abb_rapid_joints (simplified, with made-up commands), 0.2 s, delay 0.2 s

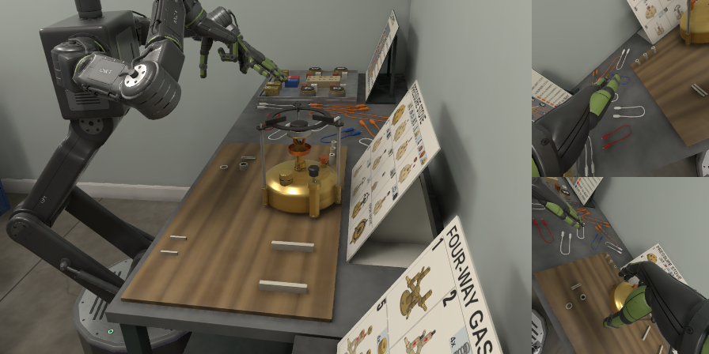R joints 86 48 -49 132 79 -103 60, 379 -146 310, 0 1 -100, 96 30 0, 88, tips 15 -5 125, 24 98 125, 6 99 126, -10 40 66, -21 39 60. L joints 79 49 -71 126 59 -87 62, 440 140 185, -4 1 -100, -98 20 5, 30, tips 55 -104 74, 27 -144 97, 5 -153 102, -18 -145 97, -40 -123 85. Torso joints 381. Base. Camera 492 -1297 601, -2 89 -46, 100 -1 -5
T_ROB_R: MoveAbsJ [85.8,47.8,-49.1,132.4,79.1,-103.3,59.5], v10, fine, tool0;
T_ROB_R: g_MoveTo 88.1;
T_ROB_R: Set_thumb [15.4,-4.7,124.6];
T_ROB_R: Set_index [24.2,98.3,125.1];
T_ROB_R: Set_middle [6.1,98.6,125.7];
T_ROB_R: Set_ring [-9.9,40.2,65.9];
T_ROB_R: Set_little [-21.1,38.7,59.9];
T_ROB_L: MoveAbsJ [78.6,49.1,-71.1,126.3,59.2,-86.7,62.0], v10, fine, tool0;
T_ROB_L: g_MoveTo 29.7;
T_ROB_L: Set_thumb [55.3,-103.8,74.3];
T_ROB_L: Set_index [26.9,-143.6,96.7];
T_ROB_L: Set_middle [4.5,-153.3,102.3];
T_ROB_L: Set_ring [-17.5,-145.1,97.4];
T_ROB_L: Set_little [-40.1,-122.6,84.7];
Set_torso [380.9];
Set_base [0.0,0.0,0.0];

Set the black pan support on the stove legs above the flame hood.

T_ROB_R: MoveAbsJ [90.7,47.5,-54.8,135.9,79.6,-104.3,70.1], v150, fine, tool0;
T_ROB_R: g_MoveTo 87.6;
T_ROB_R: Set_thumb [15.5,-4.6,124.7];
T_ROB_R: Set_middle [6.1,98.7,125.7];
T_ROB_R: Set_ring [-10.0,40.3,66.0];
T_ROB_R: Set_little [-20.7,38.7,59.9];
T_ROB_L: MoveAbsJ [78.6,49.1,-70.9,126.3,59.3,-86.9,62.0], v10, fine, tool0;
T_ROB_L: g_MoveTo 29.6;
T_ROB_L: Set_thumb [55.0,-104.2,74.4];
T_ROB_L: Set_index [26.9,-142.9,96.6];
T_ROB_L: Set_middle [4.0,-152.5,102.8];
T_ROB_L: Set_little [-40.1,-122.6,84.6];
Set_torso [379.9];
Set_base [0.0,-0.1,0.0];
